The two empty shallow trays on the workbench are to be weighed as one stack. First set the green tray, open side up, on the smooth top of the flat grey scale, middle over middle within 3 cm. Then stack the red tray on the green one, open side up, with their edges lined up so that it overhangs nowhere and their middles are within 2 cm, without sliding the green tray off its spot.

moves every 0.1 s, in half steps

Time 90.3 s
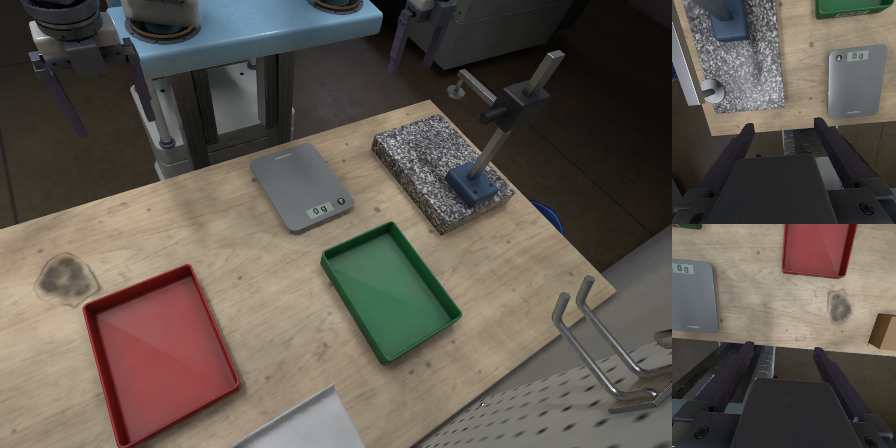C556 R440605353500600500414500449080e439497412 L558608415500600500414500450080e524497461

L500500500500500500460
L496502493500500500460
L491506481500500500466
L482514454
L473524425
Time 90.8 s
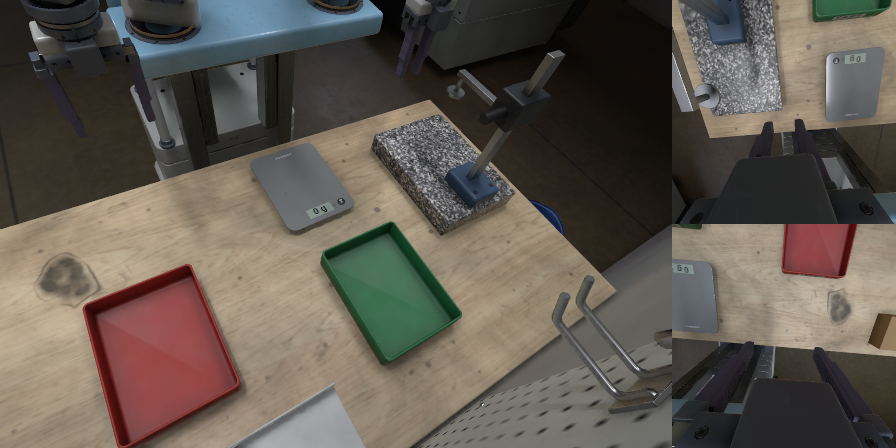C556 R440605353500600500414500450080e439497412 L556609411500600500414500450028e525497459

L467534398
L465540378
L470544365
L479546360
L492550357
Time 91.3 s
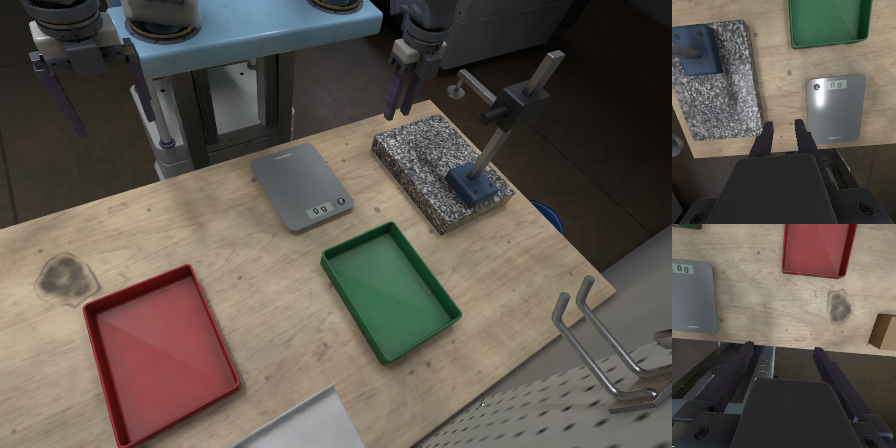C556 R440605353500600500414500449080e439497412 L550617387500600501414500450028e531503440

L503552357
L518554359
L531556361
L545560368
L554564372
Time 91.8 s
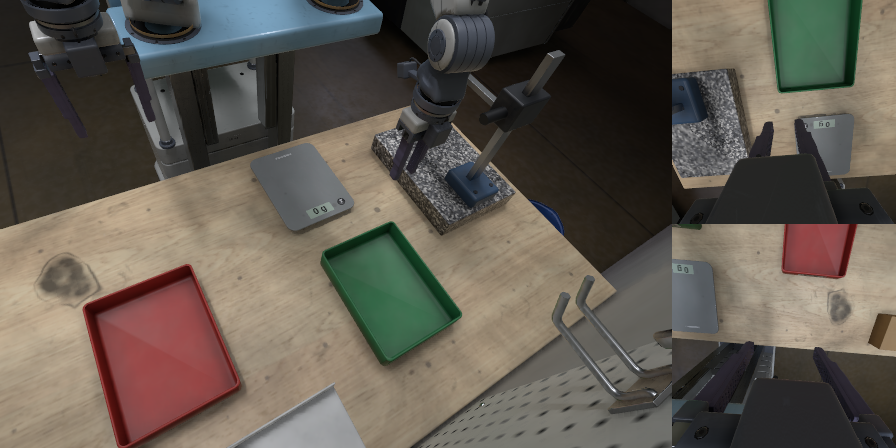C556 R440605353500600500414500450080e439497412 L555627360500600501414500450028e536517417

L565570381
L572576389
L576584399
L575590413
L564592431
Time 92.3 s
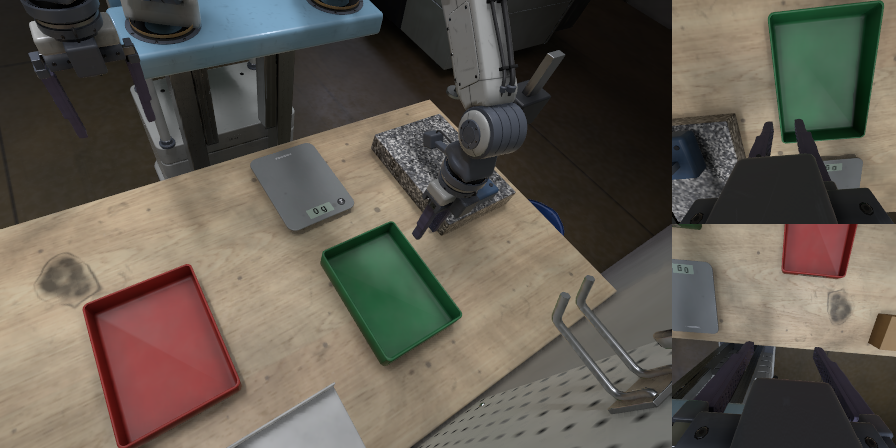C556 R440605353500600500414500450080e439497412 L568643339500600501414500450028e545541400

L551588452
L534574469
L521556484
L512536492
L506520497
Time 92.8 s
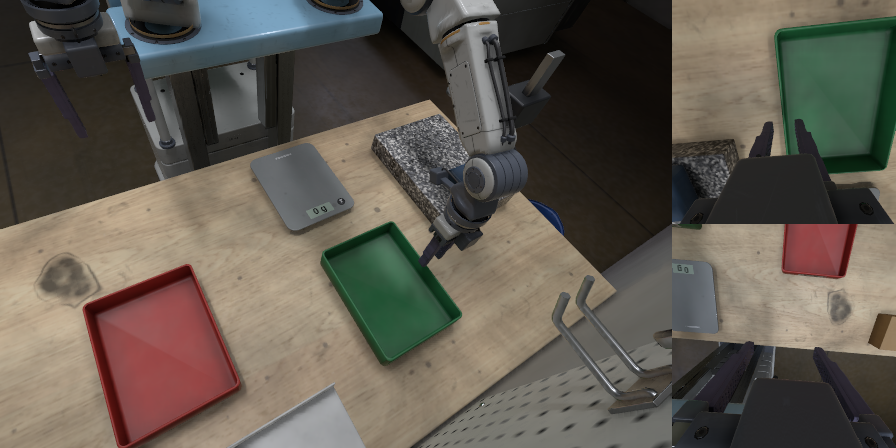C556 R440605353500600500414500450080e439497412 L574655334500600500414500450028e549557394

hold
hold
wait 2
L500500500
L499508499
L499518499
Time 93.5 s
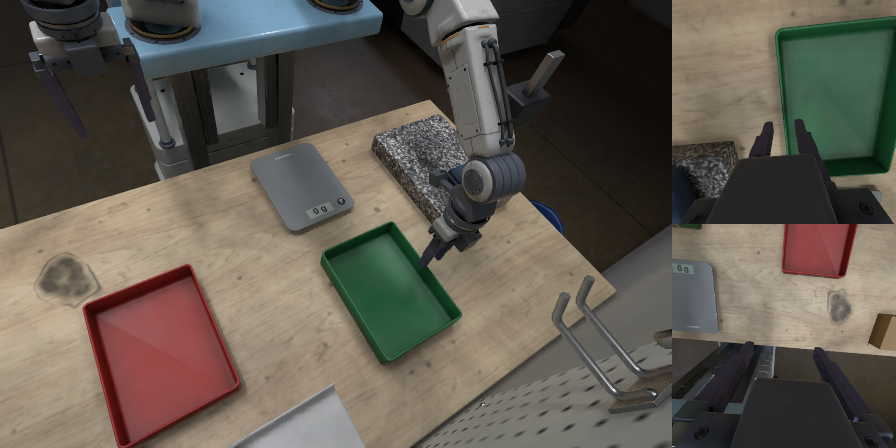C556 R440605353500600500414500450080e439497412 L574657334500600500414500450028e549558394

L499536499
L499550499
L499554499
L499550501
L499540501
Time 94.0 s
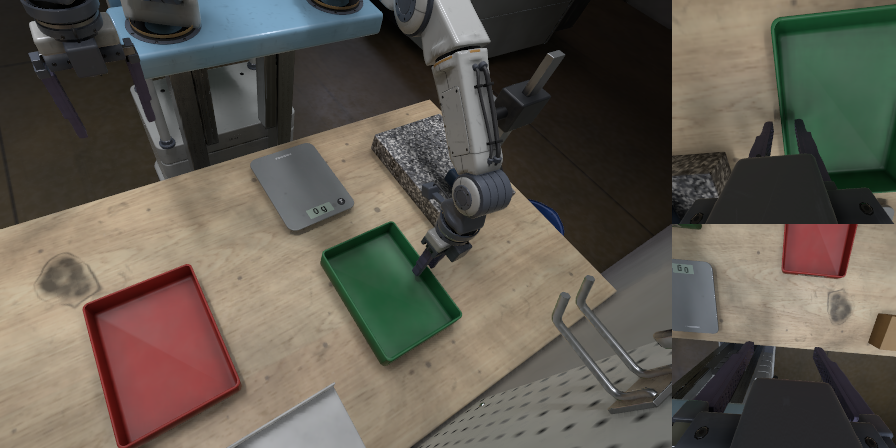C556 R440605353500600500414500450080e439497412 L574666334500600500414500450028e550565393

L500528500
L500516500
L500508500
hold
hold
hold
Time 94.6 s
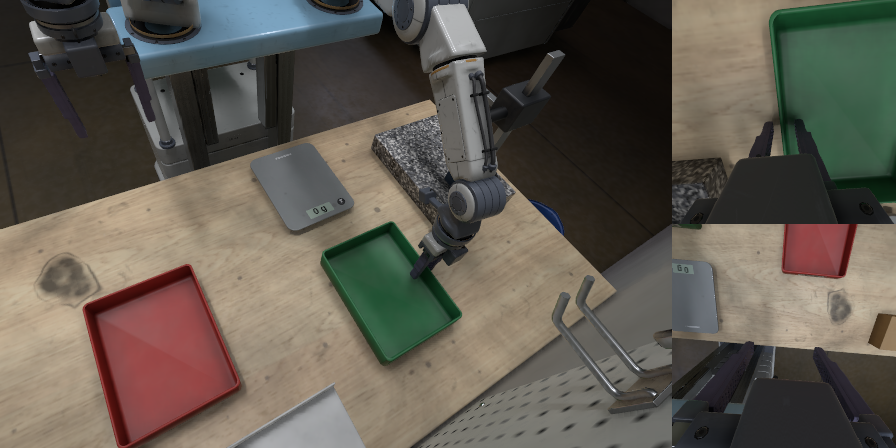C556 R440605353500600500414500450080e439497412 L574669334500600500414500450028e550567392

L500500500500500500472
hold
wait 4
L500498500
L500488500
L499474501
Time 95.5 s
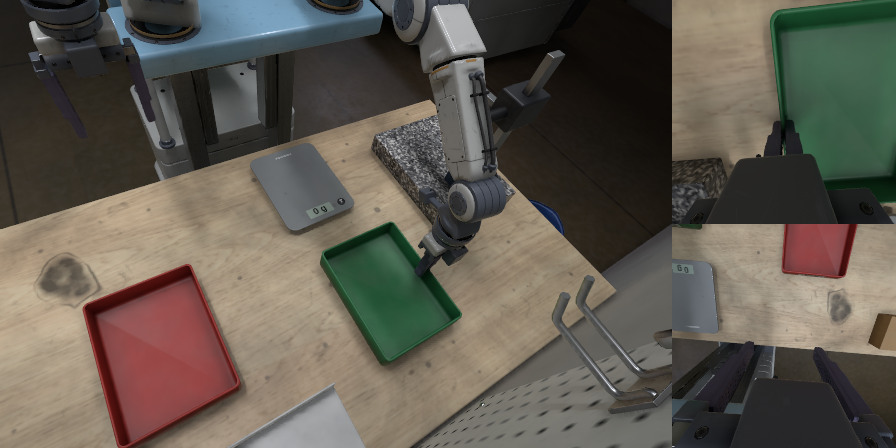C556 R440605353500600500414500450080e439497412 L574668334500600500414500450004e550567392

L491456505500506500500
L482444510500514500500
L469442520499526501500
L458450528500536503500
L449462536500544503500
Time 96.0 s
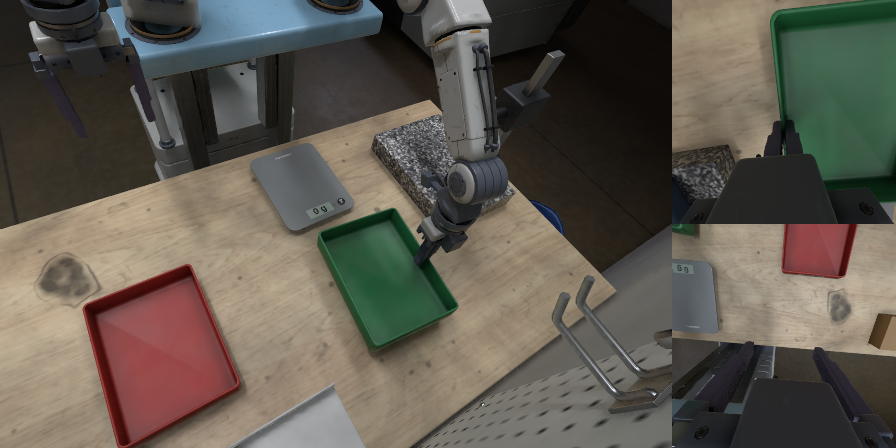C556 R440605353500600500414500450080e439497412 L570659336501600500409500460004e547556394

L444472540501548501500
L440478541500550500500
L438484542500550500500
L438488542500550503500
L438490542500550503500
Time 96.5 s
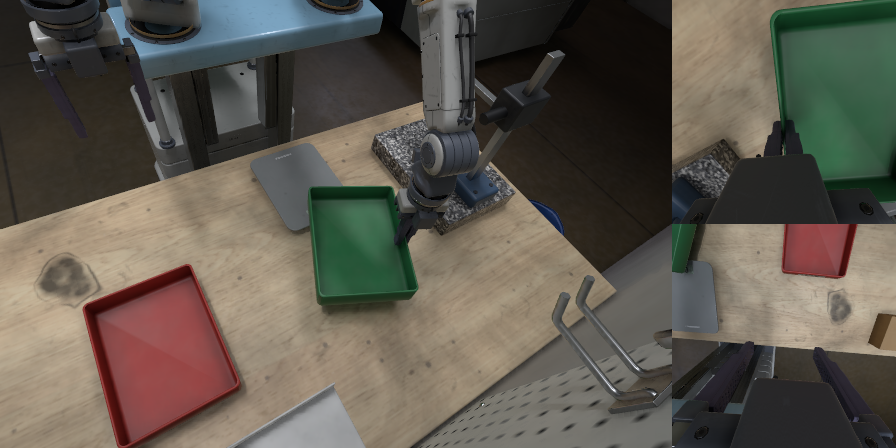C556 R440605353500600500414500450080e439497412 L558655344501600500400501492004e541543397

L437492541500550503500
L437494541501550501500
L437496541501550501500
L438498542501550501500
L438498542501548501500
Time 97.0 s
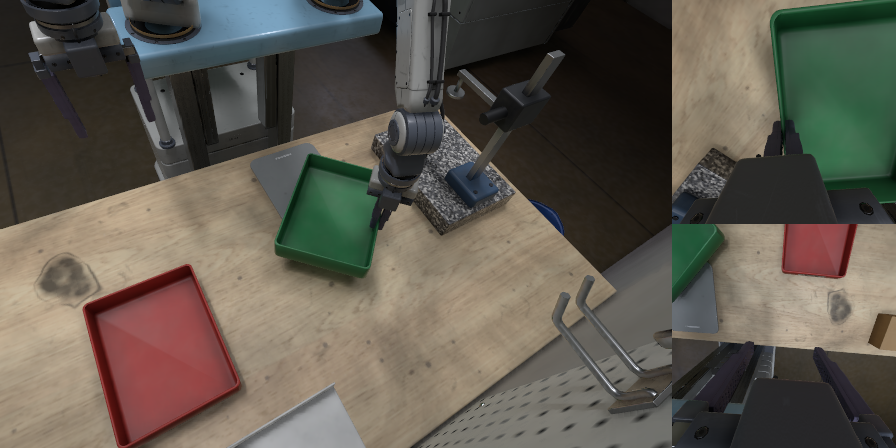C556 R440605353500600500414500450080e439497412 L546655352500600500403500526004e535536400

L438498542500548503500
L437500544501550501500
L437500544501550501500
L437502544501550501500
L438500542501550501500
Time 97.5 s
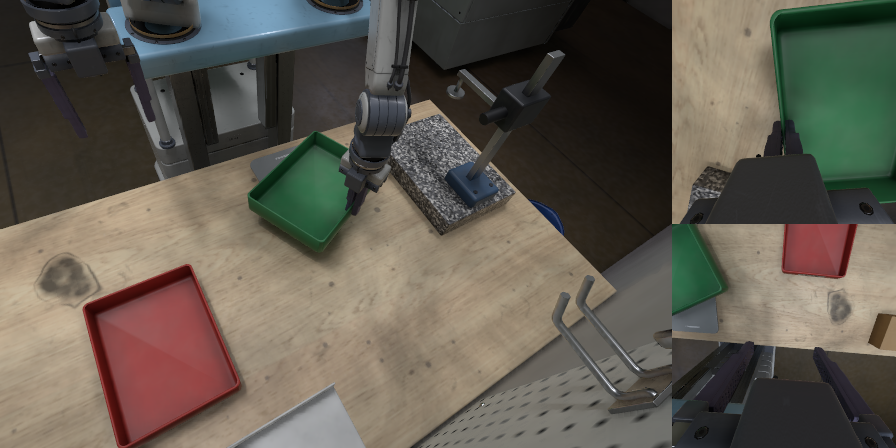C556 R440605353500600500414500450080e439497412 L534655360501600500418501557004e528531402

L438502542501550501500
L438504542501548501500
L438506542501546501500
L443508538503542503500
L453510532503532503500
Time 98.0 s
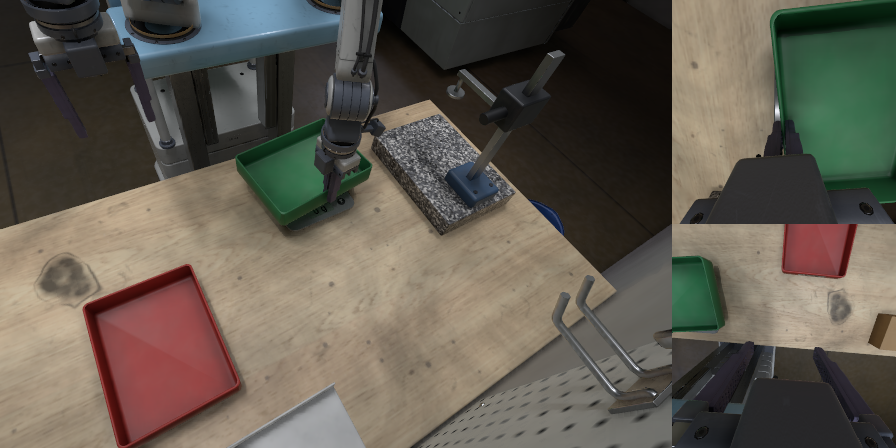C556 R440605353500600500414500450080e439497412 L522656368500600500440500580004e521528404

L466512522501520501500
L481510515501510501500
hold
hold
hold
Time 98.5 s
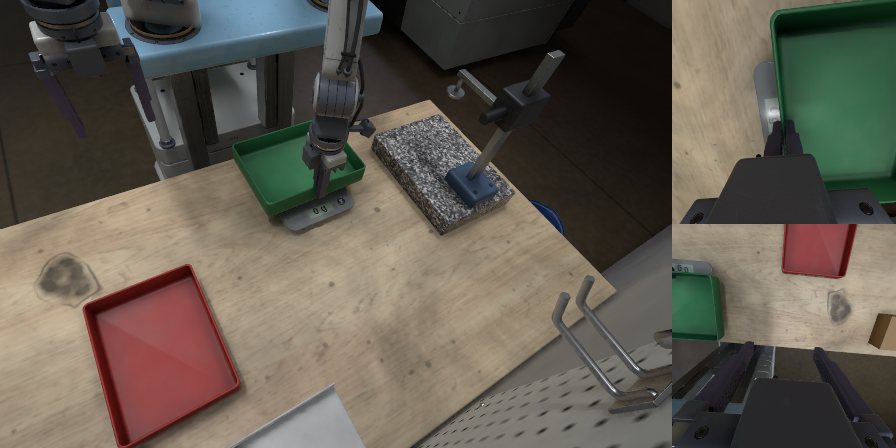C556 R440605353500600500414500450080e439497412 L518658371500600500448500585004e519528403

hold
L500508500
L497518500500502500500
L497528500
L497532500
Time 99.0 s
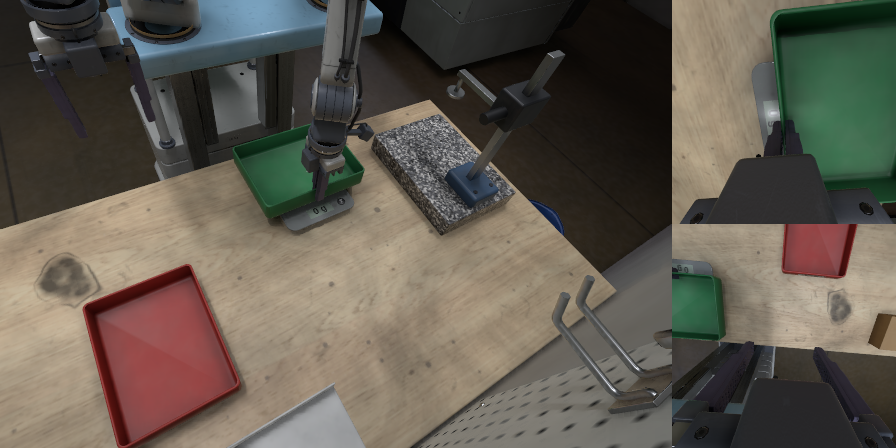C556 R440605353500600500414500450080e439497412 L518661371500600500449500586004e518530402

L500526500
L500520500
hold
hold
hold
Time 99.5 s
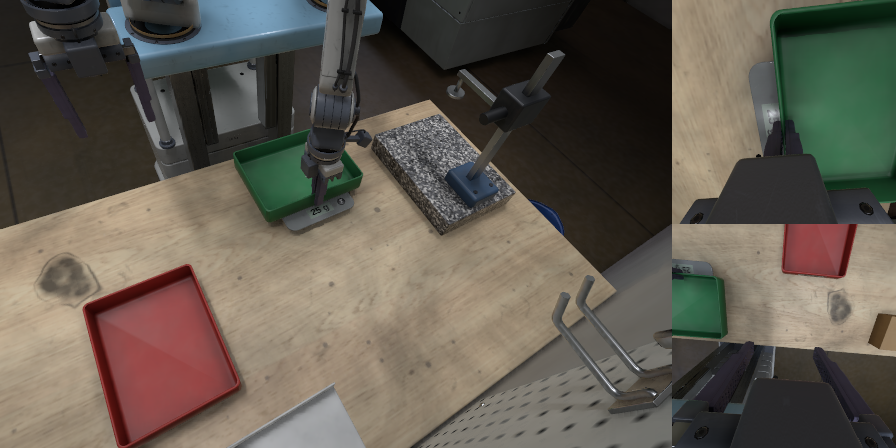C556 R440605353500600500414500450080e439497412 L518664371500600500449500586004e518533400

L500500500
hold
hold
R499504487500500500460 L500502500500500500525
R499512472500500500460
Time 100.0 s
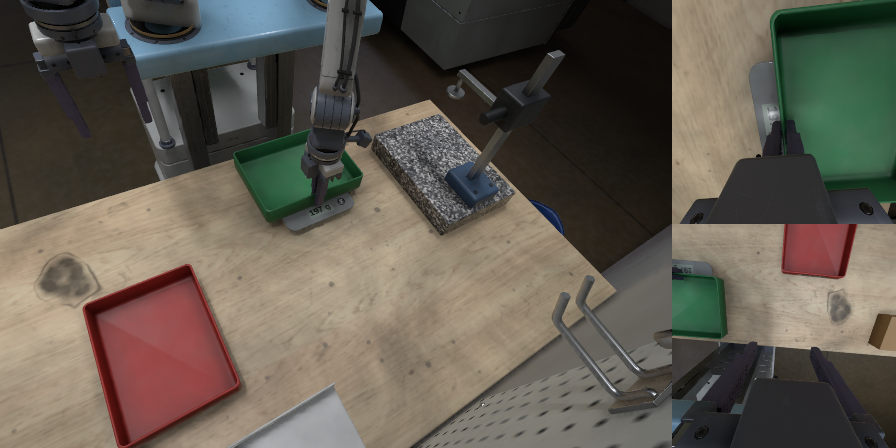C556 R440605352500600500414500449056e439497412 L518664371500600500449500586022e518533400

R497524440500500500460
R497538411500500500487 L499498501
R496548385 L499486501
R495554369 L500468500
R495558364 L500434500
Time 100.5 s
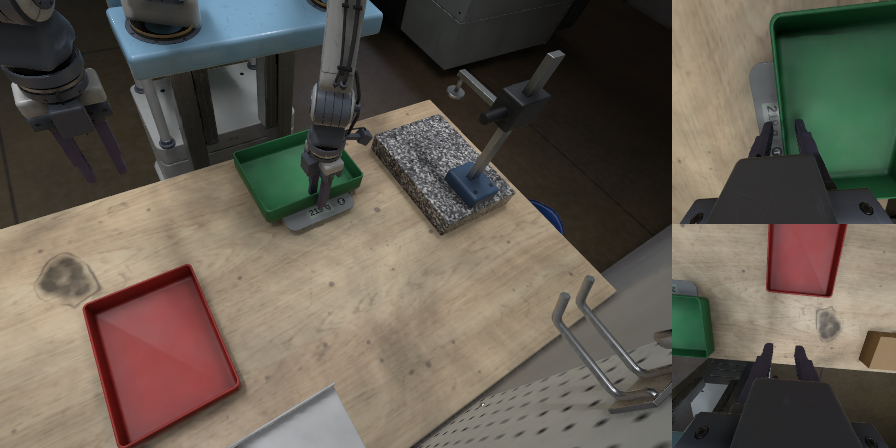C556 R439613333500600501414500450028e439502393 L518662371500600500449500586029e518532401

R496560361 L500402500
R494562360 L503376503
R494564360 L507360507
R496568361 L512352513
R497574365 L517350519
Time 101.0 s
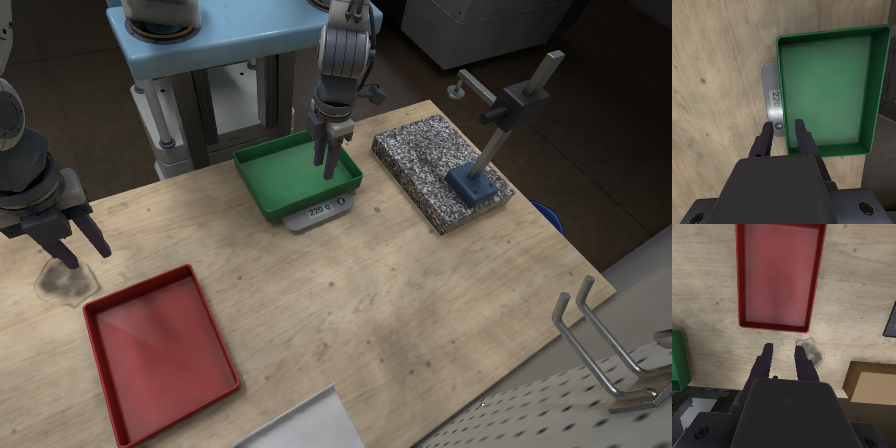C556 R438625306500600501414501449028e439517367 L519637372500600499449500586029e519516415

R496582371 L527354532
R495590378 L537362547
R495598391 L555382566
R498604405 L570406583
R498602429 L584438599
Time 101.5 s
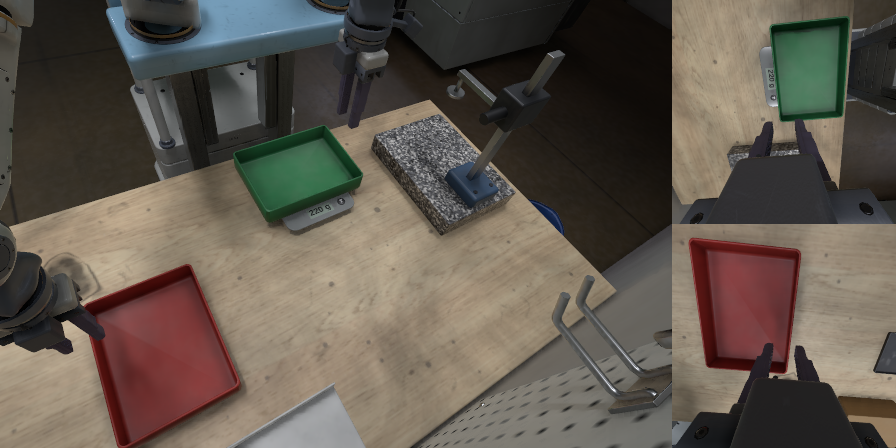C556 R437644284500600501414501449028e438541348 L528613383500600499449500586029e522503437

R500592452 L592466608
R500572473 L595486614
R501552486 L592496611
L581500599
R500514497 L570500583
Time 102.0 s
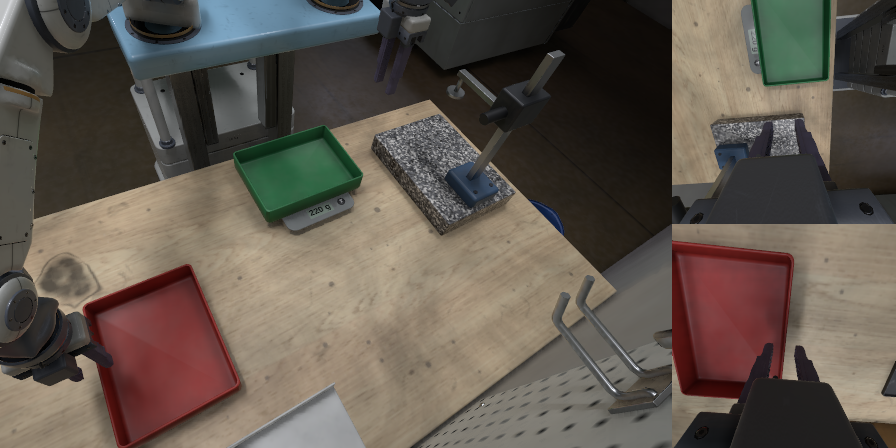C556 R437656279500600500414500449028e438555343 L545610403499600499449500586029e525498454

L552502561
L538502542
L521502524
L511500512
hold
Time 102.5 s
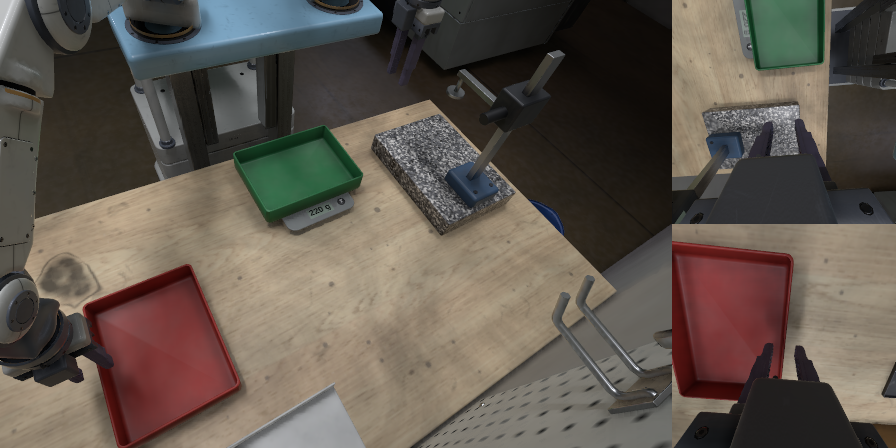C556 R437656279500600500414500449028e438555342 L551610410500600500449500586029e525498458

hold
hold
R500508500
R500520500
R500538500
R501550501
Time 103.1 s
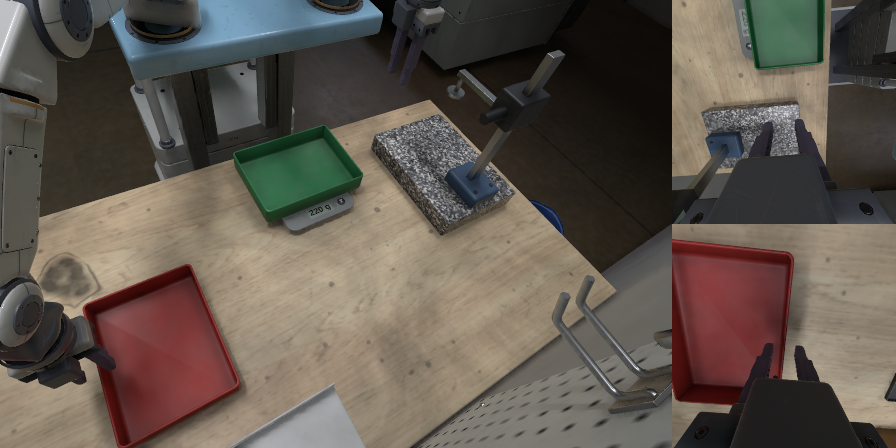C556 R437659279500600500414500449028e438557342 L552610410500600500449500586029e525498458

R500554503
R500550503
R500540500
R500528500
R500516500
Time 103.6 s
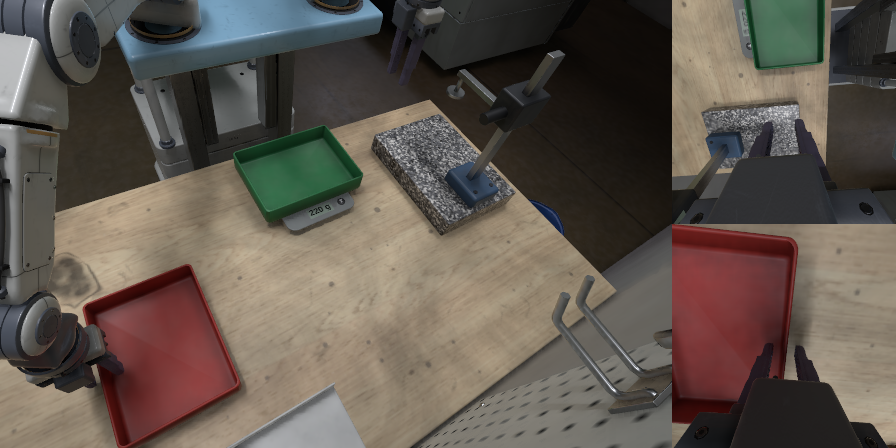C556 R437668279500600500414500449028e438563340 L552610410500600500449500586029e525498458

R500508500
hold
hold
hold
R500500500500500500472
hold
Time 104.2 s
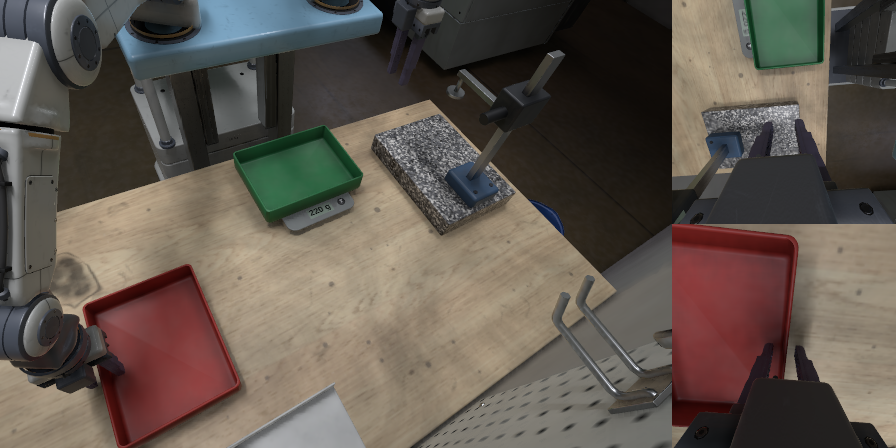C556 R437668279500600500414500449026e438564340 L552610410500600500449500586029e525498458

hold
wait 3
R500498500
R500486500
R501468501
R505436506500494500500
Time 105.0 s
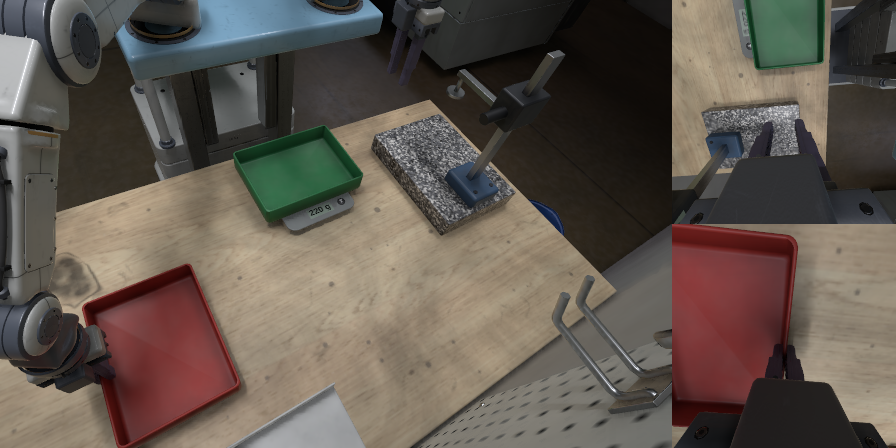C556 R437667279500600500414500450003e438563340 L552610410500600500449500586029e525498458

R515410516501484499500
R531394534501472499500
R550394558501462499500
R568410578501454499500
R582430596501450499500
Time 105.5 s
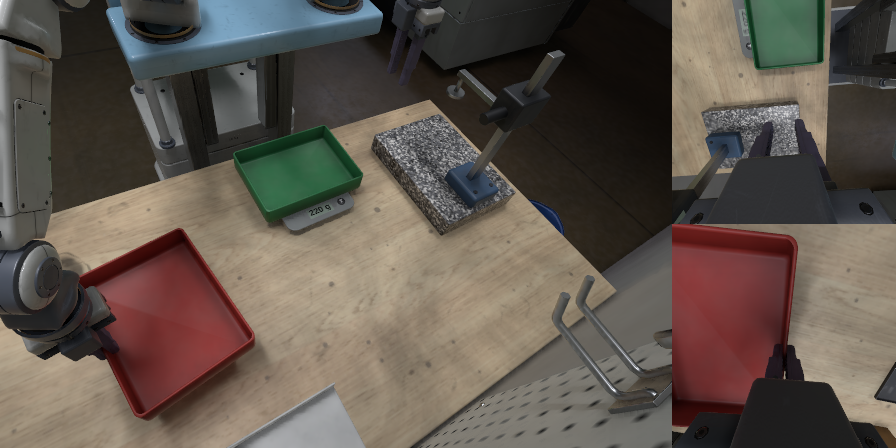C556 R444649286500600499424499434004e442544347 L552610410500600500449500586029e525498458

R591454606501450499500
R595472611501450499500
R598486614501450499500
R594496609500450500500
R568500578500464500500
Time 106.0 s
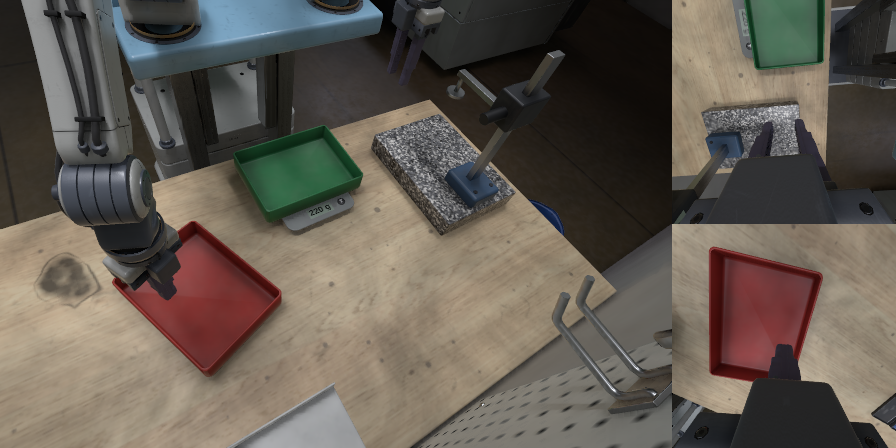C556 R462643307500600499451499413000e452527358 L552610410500600500449500586029e525498458

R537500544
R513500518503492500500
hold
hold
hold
